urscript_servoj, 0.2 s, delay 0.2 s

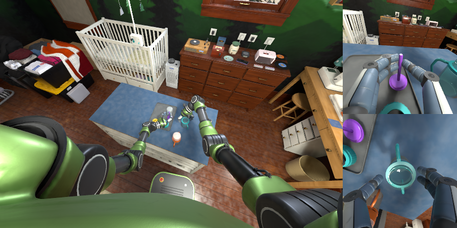R joints -15 33 50 38 -92 76, 603 -8 95, 1 -1 -100, 46 -89 1, 74, tips 0 -46 145, 12 45 147, -12 45 147. L joints 8 9 52 95 -66 -20, 642 141 87, 93 -30 -19, -30 -95 3, 3, tips 0 11 145, 12 -9 146, -12 -9 146. Torso joints 732. Base. Camera 104 15 944, 53 10 -84, 19 -98 0
servoj([-0.2691, 0.5789, 0.8686, 0.6665, -1.6041, 1.3294]) # right
rq_move(106) # right
set_thumb([0.000, -0.046, 0.145]) # right
set_index([0.012, 0.045, 0.147]) # right
set_middle([-0.012, 0.045, 0.147]) # right
servoj([0.1448, 0.1552, 0.9071, 1.6599, -1.1510, -0.3549]) # left
rq_move(249) # left
set_thumb([0.000, 0.011, 0.145]) # left
set_index([0.012, -0.009, 0.146]) # left
set_middle([-0.012, -0.009, 0.146]) # left
set_torso([0.732])
set_base([0.000, 0.000, 0.0000])

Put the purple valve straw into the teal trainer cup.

servoj([-0.2522, 0.4383, 1.1806, 0.7501, -1.6241, 1.3693]) # right
rq_move(100) # right
set_thumb([0.000, -0.047, 0.145]) # right
set_index([0.012, 0.047, 0.147]) # right
set_middle([-0.012, 0.046, 0.147]) # right
servoj([0.1376, 0.1003, 1.1908, 1.5624, -1.1652, 0.3190]) # left
rq_move(255) # left
set_thumb([0.000, 0.003, 0.142]) # left
set_index([0.012, -0.001, 0.144]) # left
set_middle([-0.012, 0.000, 0.143]) # left
